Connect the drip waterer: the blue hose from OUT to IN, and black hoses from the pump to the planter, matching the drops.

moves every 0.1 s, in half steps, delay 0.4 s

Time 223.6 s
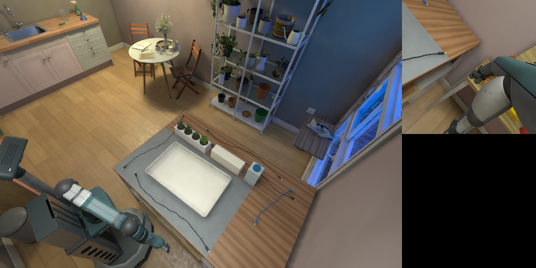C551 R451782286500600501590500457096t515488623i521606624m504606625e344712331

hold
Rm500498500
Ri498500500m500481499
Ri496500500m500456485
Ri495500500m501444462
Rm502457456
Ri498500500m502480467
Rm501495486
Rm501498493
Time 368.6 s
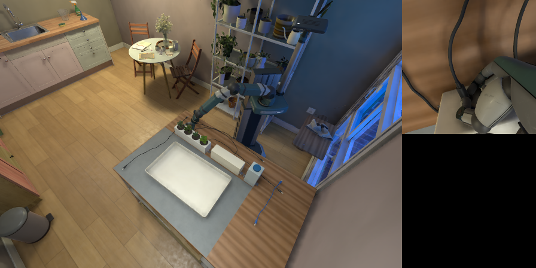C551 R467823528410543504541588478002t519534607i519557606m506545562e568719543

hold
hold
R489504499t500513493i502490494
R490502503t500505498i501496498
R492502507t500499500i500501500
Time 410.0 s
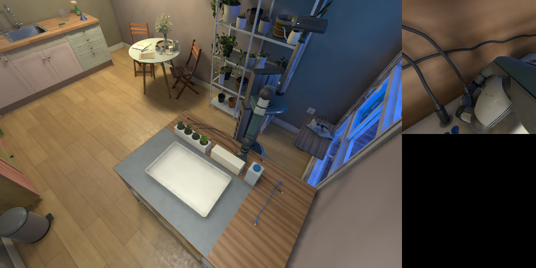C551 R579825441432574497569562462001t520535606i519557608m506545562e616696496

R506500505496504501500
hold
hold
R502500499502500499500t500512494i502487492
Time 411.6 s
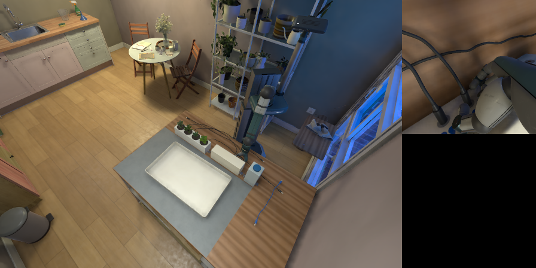C551 R581822441432573497569561461019t517523606i517570608m506544568e617694497

R594482451481512491500m500500501
R598488450478512490500
R600494451478512490500
R600496449479512487500
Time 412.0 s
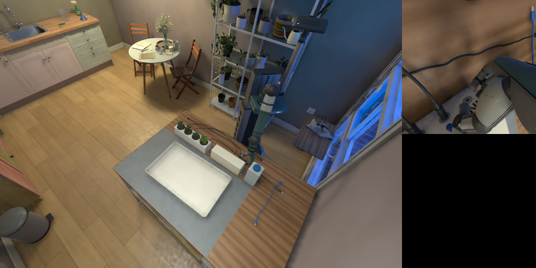C551 R593817435433574493568557453017t517524606i517569608m506543574e624689498

R601498449481512485500
R601500449480512483500
R600502449480512481500
R598508450480512481500
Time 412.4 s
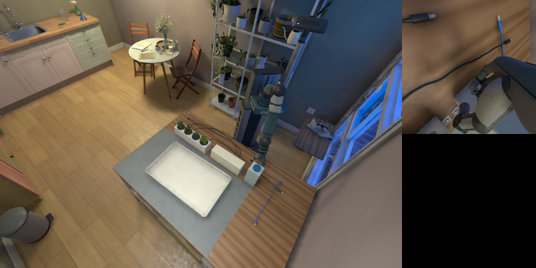C551 R614814425438577487566543439017t517524606i517569608m506543574e634687496

R596514452481512479500
R595524455483512478500
R589528456483512478500
R573526464486510481500
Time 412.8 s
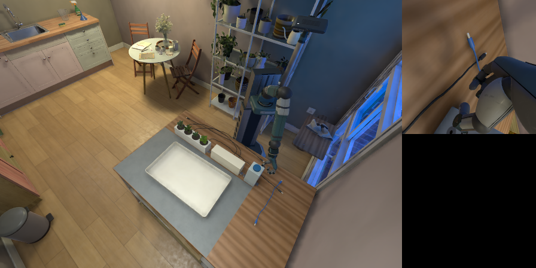C551 R634815413447583481565526428017t517524606i517569608m506544574e643689493

R553520474490506486500
R529510487496502493500
hold
R502500501499500498500
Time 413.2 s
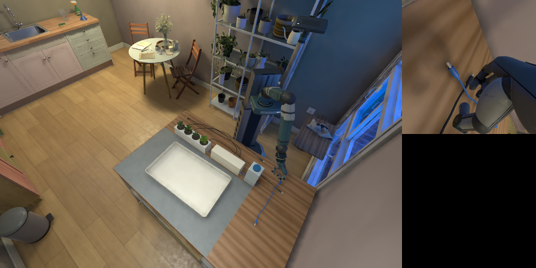C551 R653820404459588475560506421017t517524606i517569608m506544574e652696488

hold
hold
R505512490t500501500
R509524483501502498500t500503500i500497499m500500499
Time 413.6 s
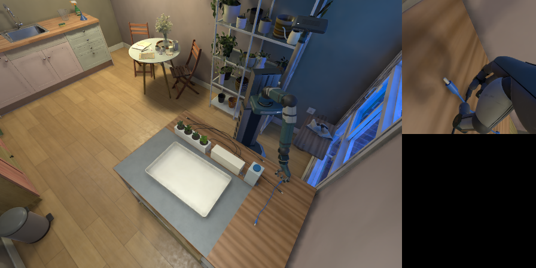C551 R658822401462589474559501419017t517524606i517569608m506544574e655700486

R510534478503504495500t500502500i500498500m499500500
R508536479t500504499i501496499m500500499
R505534488t500499500i500500501m500500501
R503528497t500503499i500496499m500500499
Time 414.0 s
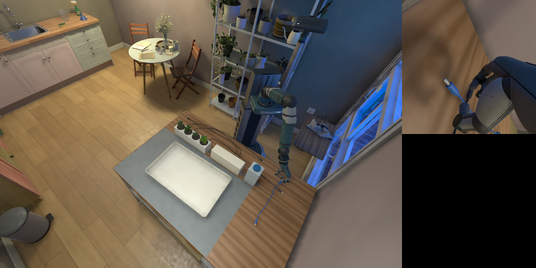C551 R659823400463589474559501419016t517525606i517569608m506544574e655701485

R502520499500500500500t500499501i500501501m500500501
R500512500i500501500
R500506500
hold
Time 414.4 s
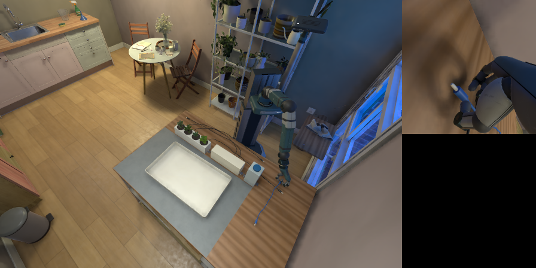C551 R661831396464590475557500418013t517527606i518566608m506543574e656709482

hold
Rt500505500i500496501
hold
Ri500495501
Ri500495500
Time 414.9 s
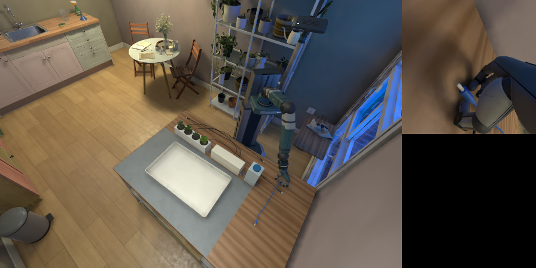C551 R661833396464590475557500418013t517527606i518567607m506543575e656711481

Rt500502500i500495500
Rt500498500i501495500
Rt500496500i501495500
Ri501495500
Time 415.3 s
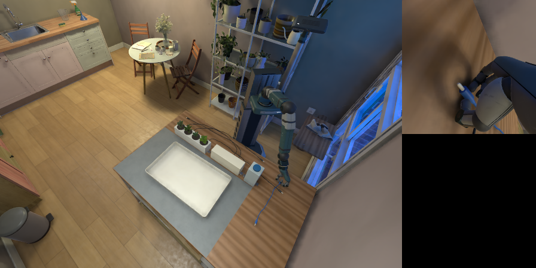C551 R661833396464590475558500418007t517531607i518563608m506543575e656711481

Ri500495500
Ri500495500
Rt500501500i499500500
Rt500504499i500499499m500500498
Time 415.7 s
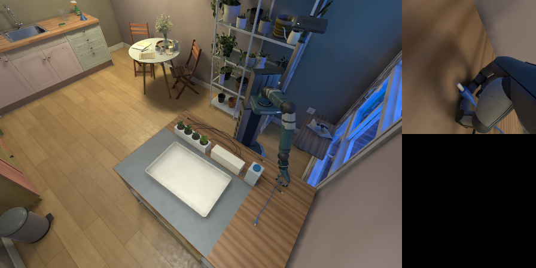C551 R661833396464590475558500418006t517530607i519558608m506543575e656711481

Rm500500497
Ri501498499
Rm500500497
Rm500500497
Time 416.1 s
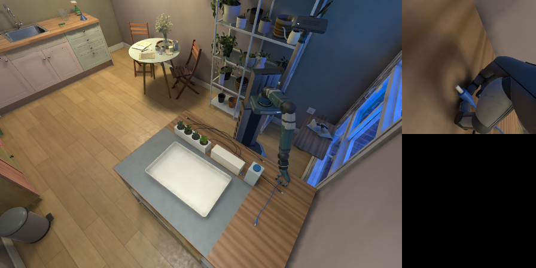C551 R661833396464590475558500418006t517528607i519555608m506543575e656711481

Ri500497499m500500497
hold
R500504500501502498500m500500497
R502502499504508493500
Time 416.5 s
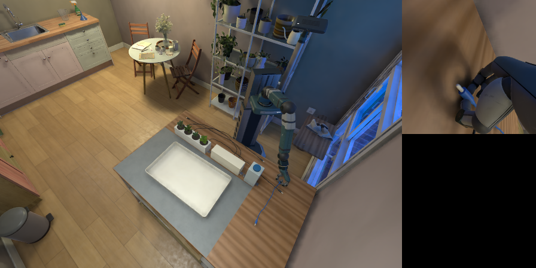C551 R661833396464590475557500418004t517531607i519555607m506544571e656711481

R504502499507514488500
R506504498509520483500
R506504500511524480500
R508504500510526478500
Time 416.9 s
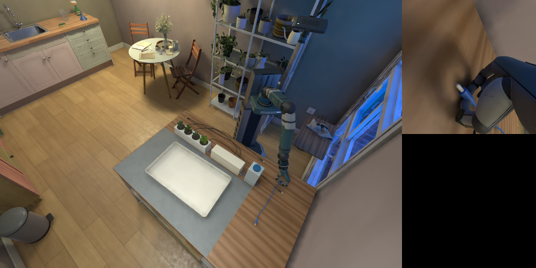C551 R661833396465591476556500417003t517531607i519555607m506544568e656711481

R508504500510526478500
R508504500508528479500
R508502500506528477500
R508502500506528477500
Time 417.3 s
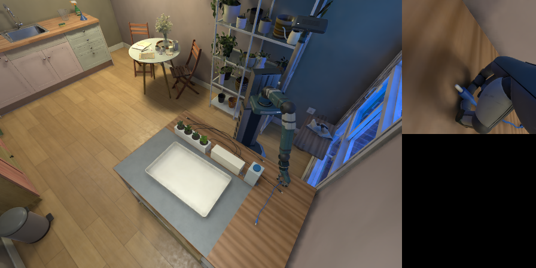C551 R663833397475596487543499410003t517531607i519555607m506544567e656712481

R508502500506528477500
R508502500504528478500
R508502500502528479500
R508502500501528477500
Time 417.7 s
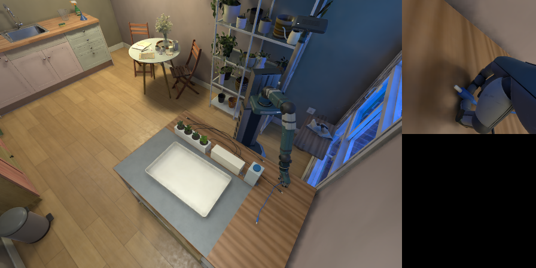C551 R665833397489599496524499403003t517531607i519555607m506544567e656712481

R508502500499530477500
R508502500499528477500
R511502501497528478500
R511504501495528476500
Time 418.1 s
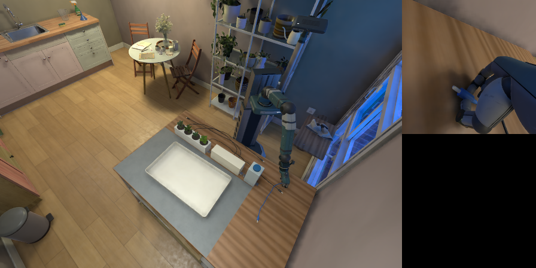C551 R668834397505600499503499400003t517531606i519555608m506544567e656713481

R510504499495526476500
R508504500493526477500
R511504501491526476500
R511504501491524476500
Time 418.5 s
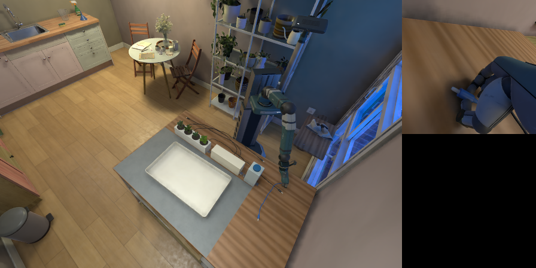C551 R671834397521598495482499402003t517531606i519555608m506544567e656713481

R511504501491522476500
R513504500488522474500
R511504501487518479500
R508504500491514484500
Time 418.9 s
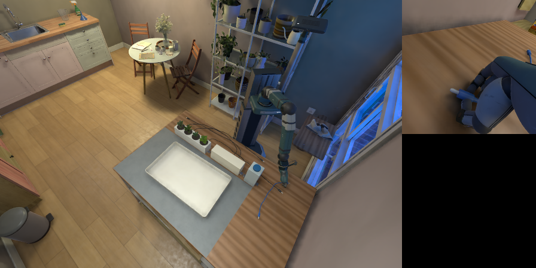C551 R673834397536592485463499407003t517532606i519556608m506544567e657713481

R506504498495508489500
R502504499496504495500
hold
hold
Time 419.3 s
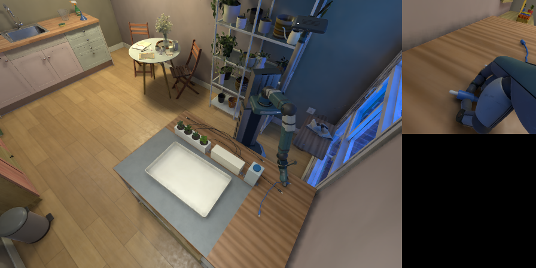C551 R676833396548583472450500413003t517531606i519556608m506544567e658715480

Rt501501500i501495498
R500504500t501504499i501493496m500501499
Rt501506498i502491495m500501498
Rt501506497
Rm500501498
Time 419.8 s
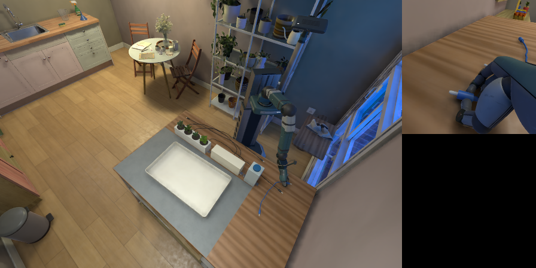C551 R677833396550581469447500415003t517531606i519556608m506544567e658716480

Rm500500498
R500502500t500505497i501490494
R500494500t500506497m500500499
R502484499i501489494
